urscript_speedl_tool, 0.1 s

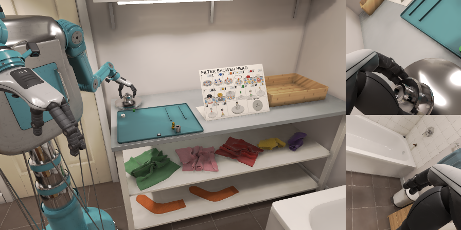R -229 236 363, 0 100 0, 88 0 -48, 96, tips 15 -12 123, 21 106 124, 4 106 125. L -323 601 1420, 0 100 0, -98 0 -19, 64, tips 15 -7 124, 24 -86 126, 7 -86 126. Base. Camera 1465, -1 47 88, 100 3 0

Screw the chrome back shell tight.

speedl(in_tool([0.000, 0.000, 0.000, 0.00, 0.00, 0.00]), a=5) # right
rq_move(0) # right
set_thumb([0.000, 0.000, 0.000]) # right
set_index([0.000, 0.000, 0.000]) # right
set_middle([0.000, 0.000, 0.000]) # right
speedl(in_tool([-0.001, 0.008, 0.002, -0.04, -0.02, -2.00]), a=5) # left
rq_move(86) # left
set_thumb([0.000, 0.000, 0.000]) # left
set_index([0.000, 0.000, 0.000]) # left
set_middle([0.000, 0.000, 0.000]) # left
set_base([0.000, 0.000, 0.00])
